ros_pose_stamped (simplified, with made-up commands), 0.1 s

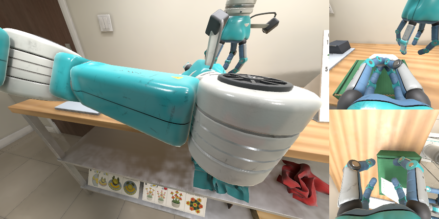R 548 -75 161, 15 2 -99, -77 63 -10, 55, tips 0 -34 123, 35 0 123, 0 34 123, -35 0 123. L 457 2 159, 99 11 -8, 14 -71 69, 0, tips 0 5 124, 6 0 123, 0 -7 123, -7 0 122. Base. Head 12 32. Camera 164 19 233, 83 18 -53, 21 -98 0
right_pose: {position: {x: 0.5481, y: -0.0753, z: 0.1611}, orientation: {x: -0.428, y: 0.901, z: -0.023, w: 0.070}}
right_gripper: {position: 0.0552}
right_thumb: {thumb_x: 0.0000, thumb_y: -0.0342, thumb_z: 0.1229}
right_index: {index_x: 0.0346, index_y: 0.0000, index_z: 0.1233}
right_middle: {middle_x: 0.0000, middle_y: 0.0344, middle_z: 0.1230}
right_ring: {ring_x: -0.0346, ring_y: 0.0000, ring_z: 0.1228}
left_pose: {position: {x: 0.4573, y: 0.0019, z: 0.1585}, orientation: {x: 0.665, y: 0.313, z: 0.643, w: 0.217}}
left_gripper: {position: 0.0000}
left_thumb: {thumb_x: 0.0000, thumb_y: 0.0047, thumb_z: 0.1239}
left_index: {index_x: 0.0064, index_y: 0.0000, index_z: 0.1230}
left_middle: {middle_x: 0.0000, middle_y: -0.0069, middle_z: 0.1226}
left_ring: {ring_x: -0.0074, ring_y: 0.0000, ring_z: 0.1222}
base: {forward: 0.0000, left: 0.0000, turn_left: 0.000}
head: {pan: 0.208, tilt: 0.554}

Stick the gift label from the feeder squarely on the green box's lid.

right_pose: {position: {x: 0.5488, y: -0.0753, z: 0.1608}, orientation: {x: -0.428, y: 0.901, z: -0.023, w: 0.070}}
right_gripper: {position: 0.0550}
right_thumb: {thumb_x: 0.0000, thumb_y: -0.0343, thumb_z: 0.1229}
right_index: {index_x: 0.0346, index_y: 0.0000, index_z: 0.1232}
right_middle: {middle_x: 0.0000, middle_y: 0.0345, middle_z: 0.1230}
right_ring: {ring_x: -0.0347, ring_y: 0.0000, ring_z: 0.1227}
left_pose: {position: {x: 0.4565, y: 0.0015, z: 0.1519}, orientation: {x: 0.666, y: 0.314, z: 0.641, w: 0.216}}
left_thumb: {thumb_x: 0.0005, thumb_y: -0.0142, thumb_z: 0.1104}
left_index: {index_x: -0.0126, index_y: 0.0000, index_z: 0.1101}
left_middle: {middle_x: 0.0020, middle_y: 0.0081, middle_z: 0.1136}
left_ring: {ring_x: 0.0077, ring_y: 0.0020, ring_z: 0.1131}
